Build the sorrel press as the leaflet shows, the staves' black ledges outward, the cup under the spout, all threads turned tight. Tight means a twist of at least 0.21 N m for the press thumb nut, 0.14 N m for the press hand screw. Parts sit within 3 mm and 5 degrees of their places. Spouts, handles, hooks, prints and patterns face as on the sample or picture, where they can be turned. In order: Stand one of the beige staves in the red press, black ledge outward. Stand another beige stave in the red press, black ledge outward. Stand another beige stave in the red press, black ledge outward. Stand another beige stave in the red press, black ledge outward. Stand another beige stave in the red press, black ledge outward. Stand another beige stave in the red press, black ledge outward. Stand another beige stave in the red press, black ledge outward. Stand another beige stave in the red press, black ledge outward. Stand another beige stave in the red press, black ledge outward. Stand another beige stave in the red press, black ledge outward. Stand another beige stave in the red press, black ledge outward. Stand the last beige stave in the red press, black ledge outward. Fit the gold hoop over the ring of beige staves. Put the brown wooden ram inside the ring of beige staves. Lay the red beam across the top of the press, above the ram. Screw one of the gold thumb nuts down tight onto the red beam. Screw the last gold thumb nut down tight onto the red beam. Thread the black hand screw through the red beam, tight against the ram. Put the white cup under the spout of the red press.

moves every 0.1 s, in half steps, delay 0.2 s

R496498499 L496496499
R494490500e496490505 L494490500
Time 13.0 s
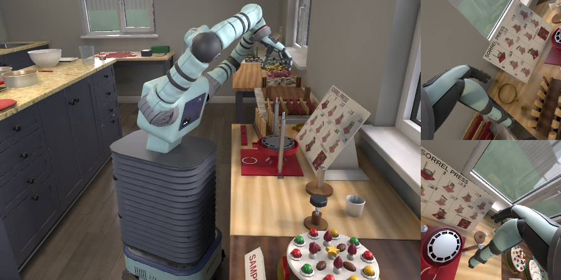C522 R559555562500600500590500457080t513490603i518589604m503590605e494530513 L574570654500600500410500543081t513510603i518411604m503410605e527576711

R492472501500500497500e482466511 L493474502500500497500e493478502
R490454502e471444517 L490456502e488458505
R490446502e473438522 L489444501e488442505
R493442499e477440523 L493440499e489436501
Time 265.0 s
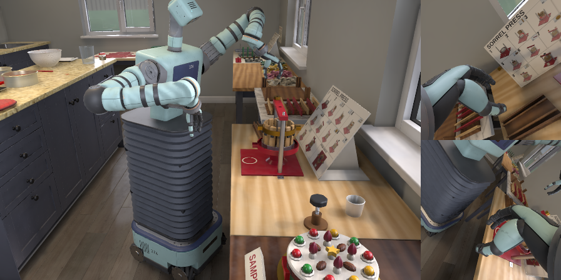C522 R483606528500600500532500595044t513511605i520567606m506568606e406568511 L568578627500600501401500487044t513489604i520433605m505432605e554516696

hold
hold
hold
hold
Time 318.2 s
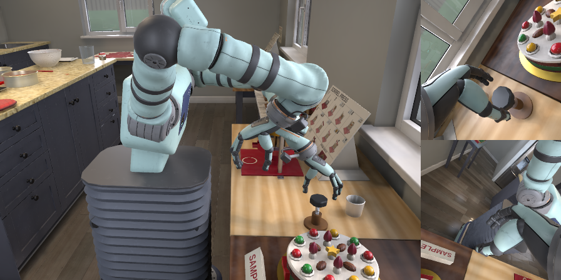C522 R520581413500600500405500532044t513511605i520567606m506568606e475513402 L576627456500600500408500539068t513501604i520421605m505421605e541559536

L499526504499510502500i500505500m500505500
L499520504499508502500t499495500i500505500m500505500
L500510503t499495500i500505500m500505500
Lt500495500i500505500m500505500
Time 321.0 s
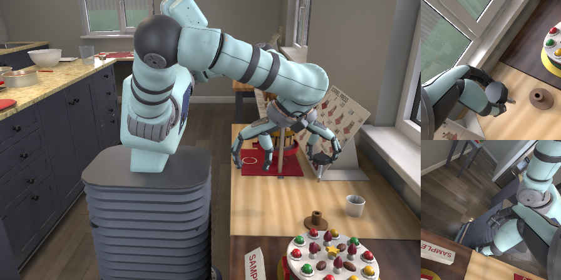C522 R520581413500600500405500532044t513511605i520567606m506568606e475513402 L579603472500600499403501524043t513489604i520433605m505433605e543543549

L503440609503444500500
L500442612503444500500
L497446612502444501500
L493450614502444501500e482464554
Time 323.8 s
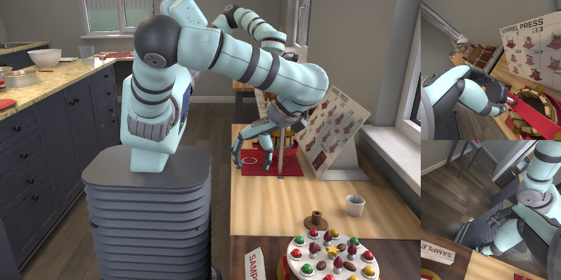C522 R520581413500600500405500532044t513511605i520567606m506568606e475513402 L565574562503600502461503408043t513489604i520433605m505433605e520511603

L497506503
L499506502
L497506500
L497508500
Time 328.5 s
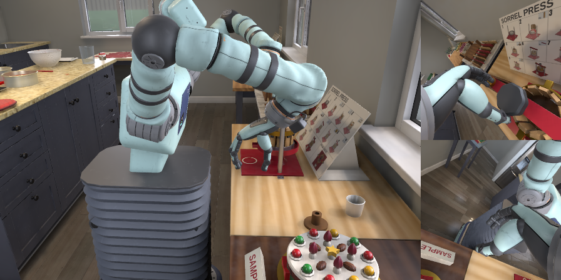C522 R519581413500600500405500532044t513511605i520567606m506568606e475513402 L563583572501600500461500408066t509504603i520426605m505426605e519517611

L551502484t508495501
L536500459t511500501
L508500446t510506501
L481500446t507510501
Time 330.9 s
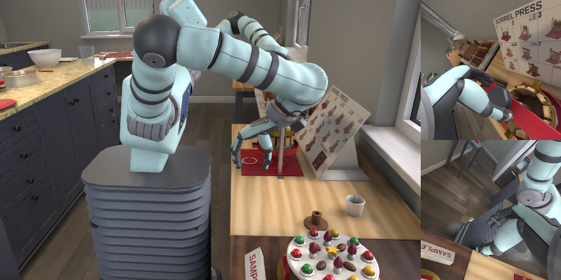C522 R520581413500600500405500532044t513511605i520567606m506568606e475513402 L567586565500600500461500408065t516503604i520426605m505426605e524518605

L492498493500506500500i500505500m500505500
L494498492i500505500m500505500
L494498492500502500500i500505500m500505500
L497500495500502500500i500505500m500505500
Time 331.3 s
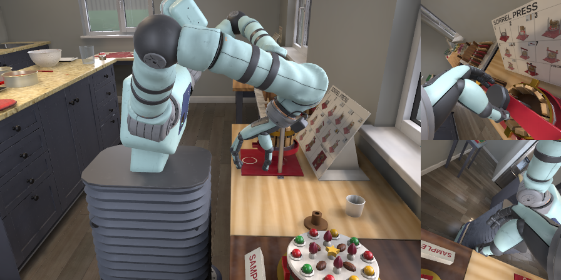C522 R520581413500600500405500532044t513511605i520567606m506568606e475513402 L566586564500600500459500409058t513500604i520430605m505430605e524518605

L497498497500502500500i500505500m500505500
L497498500500502500500i500505500m500502500
Lt500494501i500501500m500501500
L497496500500502500500t500488501i499503499m500503499
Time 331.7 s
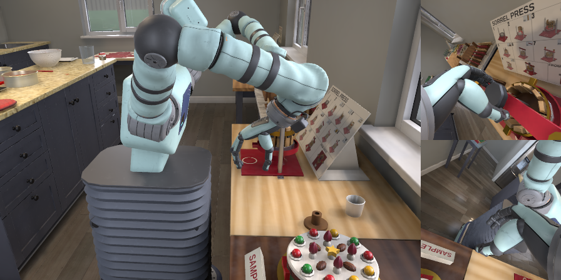C522 R520581413500600500405500532044t513511605i520567606m506568606e475513402 L566586563500600500458500409053t513500604i520435605m505435605e525517604

Lt501483500i499506499m500506498
Lt501484499i499508499m500507498
L497498500500504500500t501485499i499510499m500509498
L497498500500522500500t501485498i499511498m500510498
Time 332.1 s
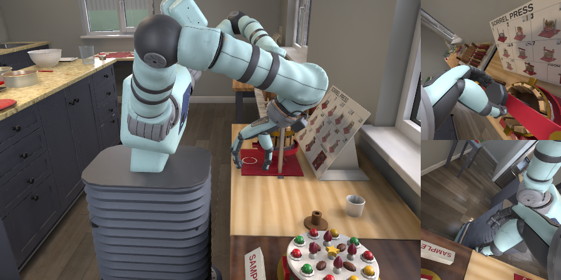C522 R520581413500600500405500532044t513511605i520567606m506568606e475513402 L566586563500600500457500410045t513492605i520435605m505435605e525517604

L499496502500540500500
L497496500500548500500
L498496499498548499500t499484498
L498496499498548499500
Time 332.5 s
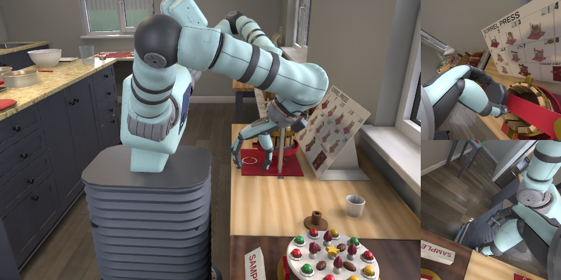C522 R520581413500600500405500532044t513511605i520567606m506568606e475513402 L566586563500600500440500420044t515492605i520436605m505437605e523518607

L498496499500548500500t496484498
L498496499500548500500
L497496497500550500500t494484498m501508498
L496496499500550500500
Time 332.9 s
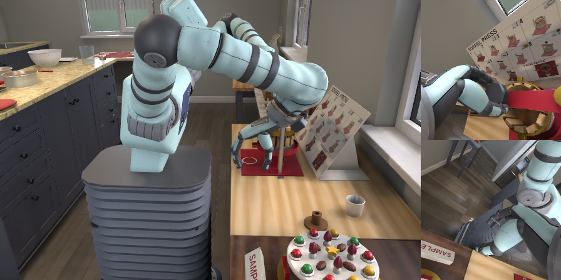C522 R520581413500600500405500533044t513511605i520567606m506568606e475513402 L566587563500600500416500446043t516492605i520436605m505437605e518520615

L496496502500546500500
L496496502498528499500t492485498i500509499
Lt489484498
L496498502499504502500
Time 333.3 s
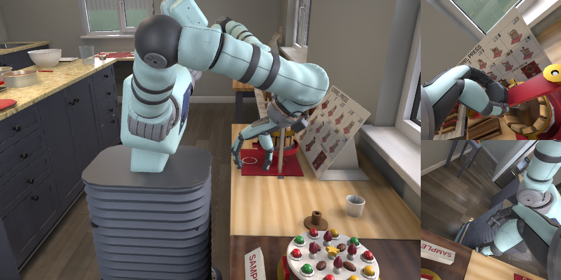C522 R520581413500600500405500533044t513511605i520567606m506568606e475513402 L566586562500600500403500477043t519492604i519436605m505437605e512523623

Lt488484498
L496498502
L496498502500502500500
L496498502500514500500t496485498
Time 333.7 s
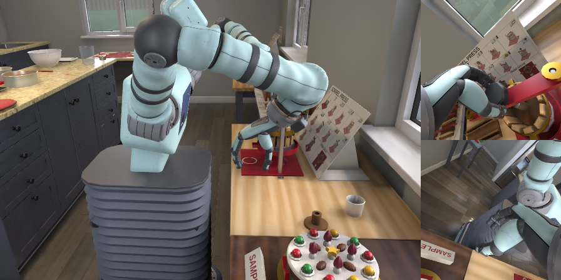C522 R520581413500600500405500532044t513511605i520567606m506568606e475513402 L566586562500600500402500480043t512492604i520436605m505437605e511524624

L496498502500526500500
L497498500500530500500
L496498499500530500500
L495498496500524500500
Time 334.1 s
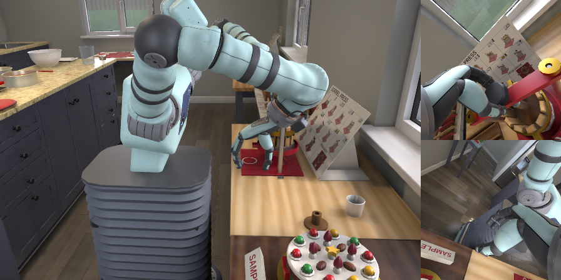C522 R520581413500600500405500532044t513511605i520567606m506568606e475513402 L566586563500600500400500491043t510492604i520436605m505437605e510525626

L497498495500516500500t500486499i499511498
L497496495500512500500
L495496493500512500500
L495498496500512500500
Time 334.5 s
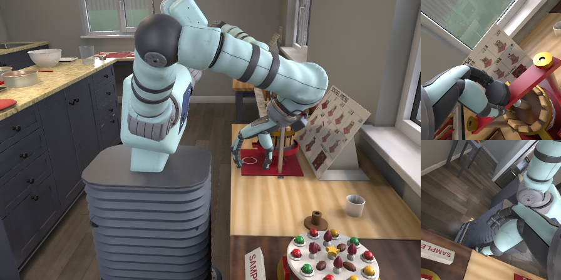C522 R520581414500600500405500532044t513511605i520567606m506568606e475513402 L566586563500600500400500506042t510491604i520436605m505438605e507528629

L495498496500512500500t501485498
hold
hold
L495496496500506500500t500481498i499512498m500508498
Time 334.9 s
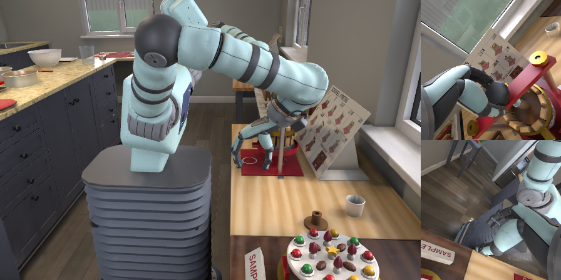C522 R520581414500600500405500533044t513511605i520567606m506568606e475513402 L566586563500600500401500514043t511492604i520436605m505438605e506528630

L495496496499510502500t501472495i499516496m500512496
L495498496499512502500t501471495i499517496m500513496
L495498496500514500500t500471494
L494496495500520500500
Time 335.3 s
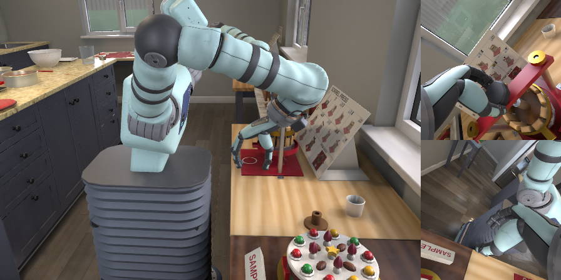C522 R520581414500600500405500532044t513511605i520567606m506568606e475513402 L566586563500600499402500518042t513491604i519436605m505438605e505529631

L497496497500498500500
hold
hold
hold
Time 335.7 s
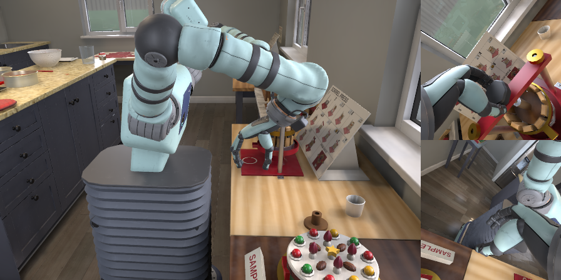C522 R520581414500600500405500532044t513511605i520567606m506568606e475513402 L566586563500600500402500520041t512491604i520436605m505439605e504530631

L497496497500502500500
Lt501476496i499515497m500510497
Lt500490499i500506499m500504499
L495494496t500501500i500499500m500499500
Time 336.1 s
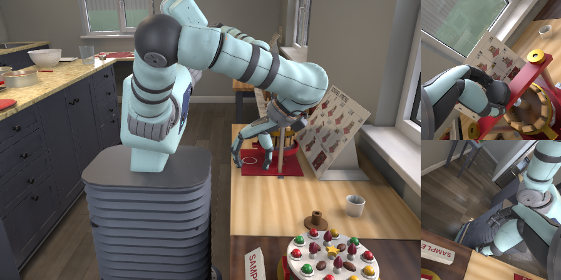C522 R520581414500600500405500532044t513511605i520567606m506568606e475513402 L566586563500600500402500521041t511491604i520436605m505439605e504530631

L495492496t500501500i500499500m500499500
L495490496t500502500i500499500m500499500
L497482497t500502500i500498500m500498500
L498472499t501504500i500496500m500496500
L497458500t501507500i500492500m500488500
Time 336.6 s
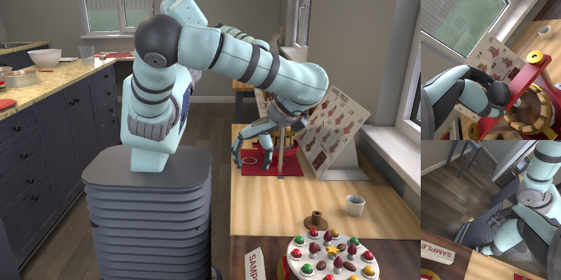C522 R520581413500600500405500533044t513511605i520567606m506568606e475513402 L566586563500600500402500521046t511493604i520433605m505436605e504529631

L497448500t501503500m500490500
L499454502t501500500i500496500
L499466502t501498500
L497480500t501498500m501500500
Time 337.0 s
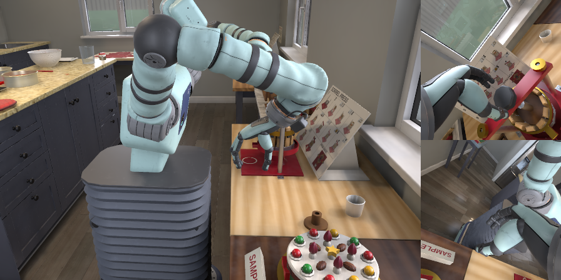C522 R520581413500600500405500532044t513511605i520567606m506568606e475513402 L566578563500600500402500521060t512499604i520427606m505427606e503528631

hold
hold
hold
B497498494
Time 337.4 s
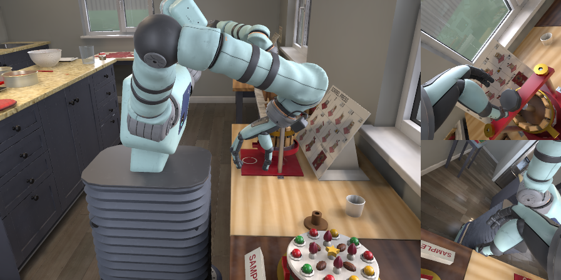C522 R520581413500600500405500532044t513511605i520567606m506568606e476513402 L566573563500600500402500521059t512496604i520425605m506425605e502527631

B491493482
B484487467
B478482454
B472478443
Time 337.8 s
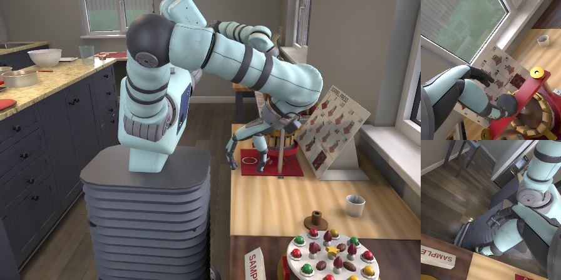C522 R515581410500600500407500536044t513511605i520567606m506568606e471513400 L566574558500600499403500524059t513496604i520425605m506425605e503527628

B468475435
B465474430
B465474428
B466475431
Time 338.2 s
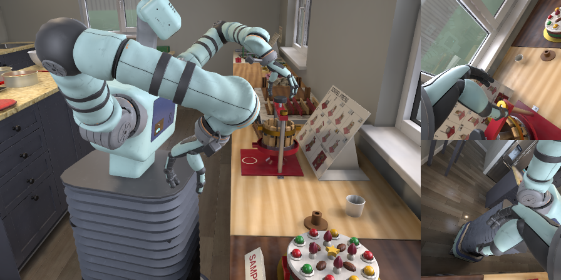C522 R480581390500600500415500552044t513511605i520567606m506568606e439513390 L557573526500600500409500541059t513496604i520425605m506425605e509527610

B469477437
B473480446
B479484457
B486489470
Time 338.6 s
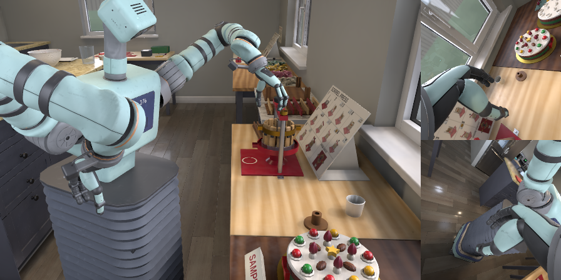C522 R439581377501600500427500568044t513511605i520567606m506568606e398513385 L541573495500600500419500559059t513496604i520425605m506425605e512527586

B494494485
hold
hold
hold
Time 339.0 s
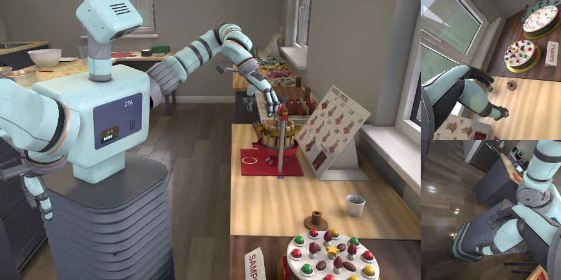C522 R423581375501600500432500574044t513511605i520567606m506568606e379513386 L534573484500600500424500565059t513496604i520425605m506425605e512527574

hold
hold
hold
hold
